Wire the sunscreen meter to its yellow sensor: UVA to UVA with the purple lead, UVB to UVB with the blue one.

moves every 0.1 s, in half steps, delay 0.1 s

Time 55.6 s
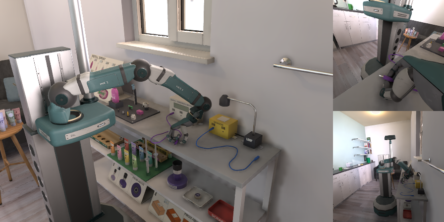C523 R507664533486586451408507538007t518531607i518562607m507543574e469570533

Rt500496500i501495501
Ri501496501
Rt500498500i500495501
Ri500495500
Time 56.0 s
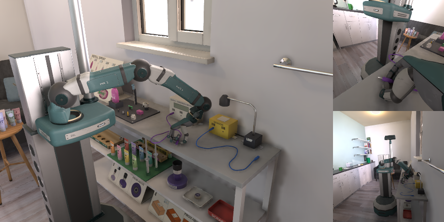C523 R507664533486586451408507538007t518528607i519556608m507543574e469570533

Rt500501500i500499500
Rt500505499i500497498
Rt501509497i502494496m500500497
Rt501513495i502490494
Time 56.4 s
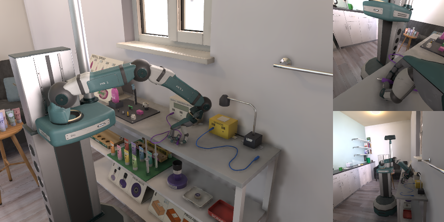C523 R507664533486586451408507538002t518531606i519553607m507543573e469570533

Rt500507497i501493496m500500497
Rt500503498i500495497m500500497
Rm500500497
Rm500500497
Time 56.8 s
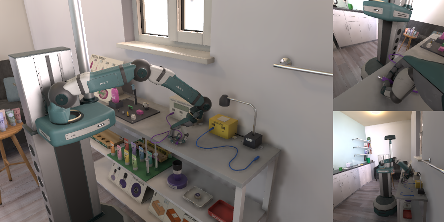C523 R507664533486586451408507538000t518533607i519553608m507544569e469570533

Rt499502498m500500497
Rm500500497
Rm500500497
R500492498
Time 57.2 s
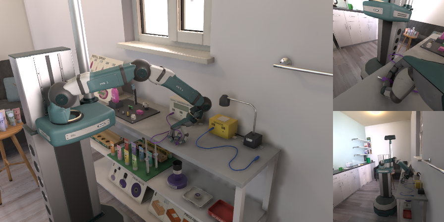C523 R507664533486586451408507538000t518533607i519553608m507544566e469570533

R498478498m500501498
R498464498
R500454496498504498500
R514452495491514493500
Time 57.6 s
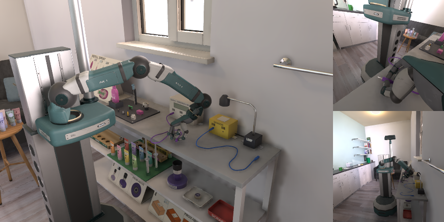C523 R506659533486586451408507538001t518533607i519554608m507544563e468567533

R532456495481528483500
R544464497474540478500
R546476496470548474500
R542486497470552474500i501494496
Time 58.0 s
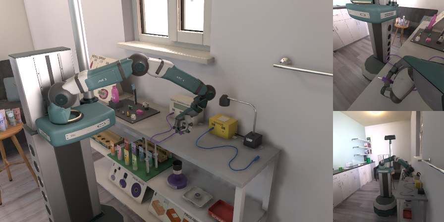C523 R515649531484578440425530559001t518533607i519554608m507545563e468564531

R534490497470554474500t499503497i501493495
R528494496472556474500i501492495
R522498494474556472500t500504497
R520498494478558474500
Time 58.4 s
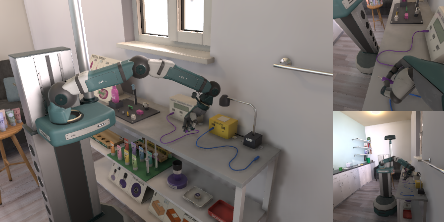C523 R520647531473570434457553573001t518533606i519553608m507545563e468566530

R518498495478558476500t500505497i502491494
R518498495480560476500t499506496i502489493
R517500493482560475500t500507495i503488492
R515498493484560475500i502488491
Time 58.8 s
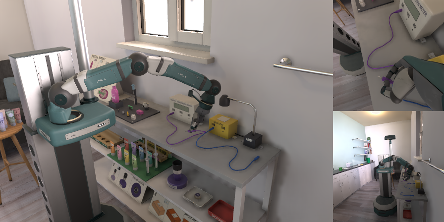C523 R524647530456566439503569572001t518534607i520554608m507545563e468562527

R515498493486562477500t500508495m500501499
R515498493488562477500
R515498493490562479500
R515498493492564479500
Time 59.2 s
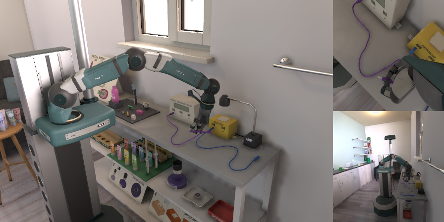C523 R527647529441570460550571550001t518534607i520554608m507545562e465554523

R516500495494564478500
R516498495496564478500
R514498495498564478500
R514498495500564480500
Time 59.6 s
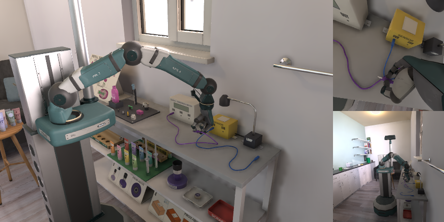C523 R530647529439578484575563520001t518534607i520554608m507546562e463549521

R514498495502564480500
R514500495506564479500
R514500495508564479500
R518502497510564479500
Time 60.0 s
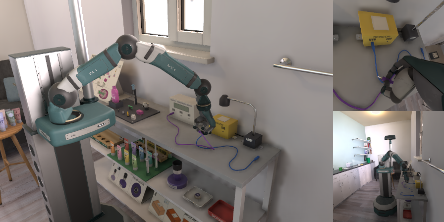C523 R534647529454587518584549477001t518534607i520554608m507546562e458541518

R524506498512564479500
R536514501514562479500
R551526506516560479500
R561532511519554480500
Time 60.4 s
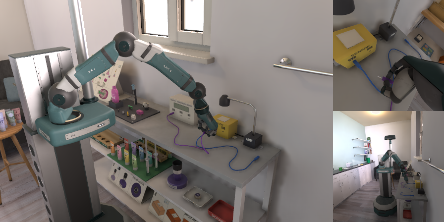C523 R543651531482588544572542445001t518534607i520554608m507546562e458541518

R561530515517544485500
R552526518511528489500
R538518521506512494500
R523510516
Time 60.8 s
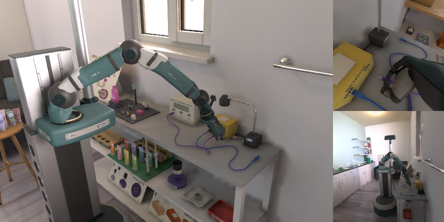C523 R554656535500585553562542433001t518534607i520554608m507546562e462547519

hold
Rt499506496i502489492
R500500500t499502498i501492495
Rt498500498i501493495
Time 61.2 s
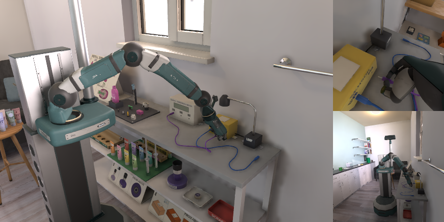C523 R557657536501584554562542433001t518534607i519554608m507546562e464550520

hold
hold
R498500500500500500500t499502499i501494496
hold
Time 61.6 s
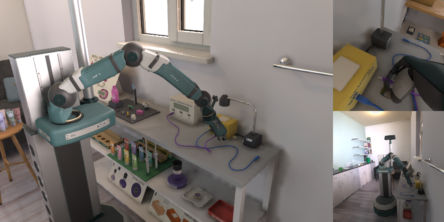C523 R556657536501584554562542433002t517532606i519553607m507545562e464550520

hold
hold
R506498504502504496500
R513498509505508492500
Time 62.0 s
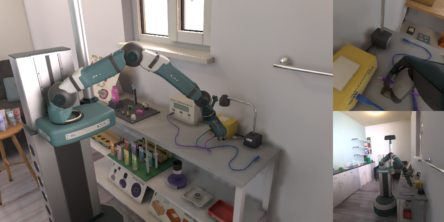C523 R557657537502584554561542433002t518533607i519553608m507545562e464550520

R513500511505510492500
R511502511506508494500
R509500509
R507500508
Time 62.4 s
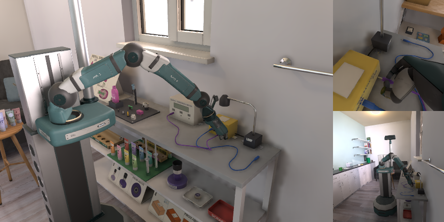C523 R560657539509582557560541431002t518533607i519553608m507545562e464551521

R506500506
R506498506
R504498504
hold
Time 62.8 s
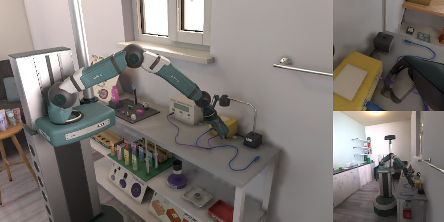C523 R561657540509582557560541431002t517533607i519553608m507545562e464552521

hold
R502500504t500505497i502491494m500499501
R507498508500498498500t500507496i502490493
R507498509t501509495i503487491
R509498511t501511493i503485489
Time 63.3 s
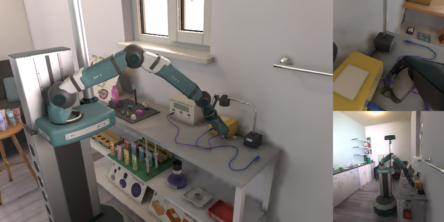C523 R562657541509582557560541432001t517534607i520554608m507545563e465553522

R507498511t501513492i503483487
R507498511500498500500t502515491i504481485
R509498511t503516490i505479483m500501499
R511496513t503517489i505478481
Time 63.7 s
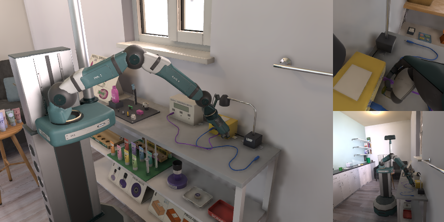C523 R562657542509582557561541432000t516534606i519554608m507545563e465554522

R513496515
R513496515500498500500
Rt504518488i505479483
R509494511500498498500
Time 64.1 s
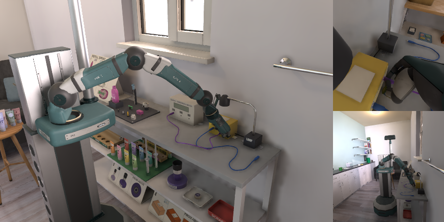C523 R563657543508581557560542432000t515535606i519554609m507545562e466555523

R507494513
hold
hold
R504498504
R500498496
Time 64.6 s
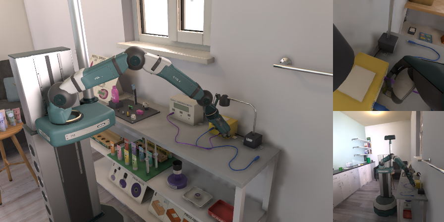C523 R563656544508581558561542432000t515536605i519555609m507545562e465555523

R500500496500500500500
R500500498500500500500
hold
R500498498
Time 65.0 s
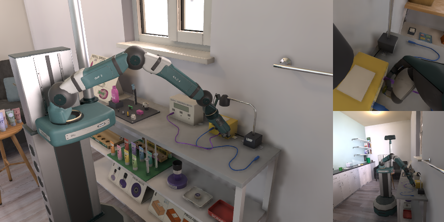C523 R563657543509582557561541432000t516536605i519555609m507545562e465554523

hold
Rt504516489i505480484
Rt503514491i504482487
Rt503514490i504481486
Rt504516489i505480484
Rt504517488i505479483
hold
R500498500t503515492i504483488
Rt501505497i501494496
Rt500499500i500501500
Rt500496500i500503500
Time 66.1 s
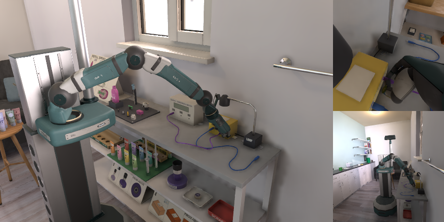C523 R563656543509582557561541432000t516535606i519555609m507545562e465554523

Rt500495501i499505500
Rt501490501i499512499m500499505
Rt501494501i499510499m500499506
Rt501498500i499505499m500500506
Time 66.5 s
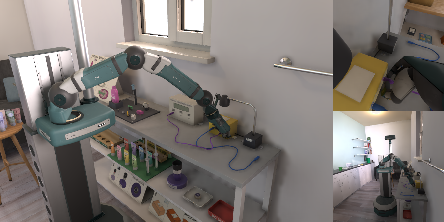C523 R563656543509582557561541432012t516527607i518563608m507545565e465554523

Rm499500506
Rt500502499i500499500m499499505
Rm500499505
R496502496498498498500m500500502
